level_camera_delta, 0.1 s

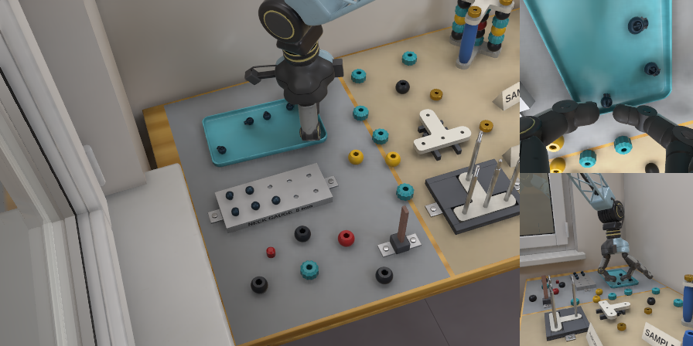R 32 909 839, 11 99 6, 7 -7 100, 14, tips 0 -20 158, 30 125 157, 0 18 160, -30 124 157. Base. Camera 1715, -6 78 62, 100 8 0

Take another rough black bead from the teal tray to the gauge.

R498510501500502500501t500500500i500500500m500500500r500500501 B500500500
